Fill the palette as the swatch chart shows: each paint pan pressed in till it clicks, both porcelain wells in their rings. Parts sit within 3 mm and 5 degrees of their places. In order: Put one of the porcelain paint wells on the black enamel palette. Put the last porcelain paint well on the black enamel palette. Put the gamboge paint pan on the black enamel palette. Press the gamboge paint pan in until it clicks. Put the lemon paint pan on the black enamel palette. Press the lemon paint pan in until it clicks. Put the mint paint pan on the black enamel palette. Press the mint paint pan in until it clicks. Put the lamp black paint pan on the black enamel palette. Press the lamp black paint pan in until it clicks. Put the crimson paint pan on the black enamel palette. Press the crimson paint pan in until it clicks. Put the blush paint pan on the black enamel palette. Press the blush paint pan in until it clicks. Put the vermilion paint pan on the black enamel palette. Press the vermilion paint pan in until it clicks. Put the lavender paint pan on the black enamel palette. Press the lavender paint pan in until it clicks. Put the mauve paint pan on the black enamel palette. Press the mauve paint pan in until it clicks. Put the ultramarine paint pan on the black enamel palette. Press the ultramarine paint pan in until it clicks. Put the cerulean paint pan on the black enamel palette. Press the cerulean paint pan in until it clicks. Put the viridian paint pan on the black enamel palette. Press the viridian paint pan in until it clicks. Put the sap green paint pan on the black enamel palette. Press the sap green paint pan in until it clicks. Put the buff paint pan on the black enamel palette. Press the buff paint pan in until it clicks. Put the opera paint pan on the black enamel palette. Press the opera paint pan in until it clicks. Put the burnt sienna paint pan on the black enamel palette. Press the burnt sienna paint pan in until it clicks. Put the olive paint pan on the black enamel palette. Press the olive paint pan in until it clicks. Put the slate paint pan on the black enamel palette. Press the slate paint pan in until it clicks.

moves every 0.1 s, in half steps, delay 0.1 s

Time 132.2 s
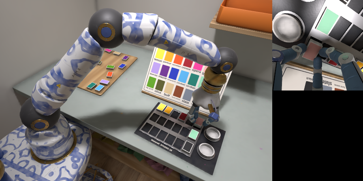C540 R563630359496600503418495557022t500468648i511505647m489506648e486548359

R500508500
hold
R500500500
hold
hold
Rt500496500i502501500m498501500
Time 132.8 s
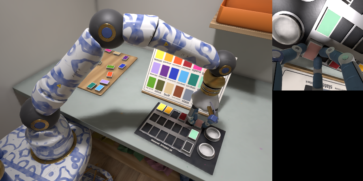C540 R563632358496600503418495557022t500468648i511505647m489506648e487548359

Rt500497500
Rt500497500
Rt500497500
R500500500
Rt500498499
Ri501501500m499501500
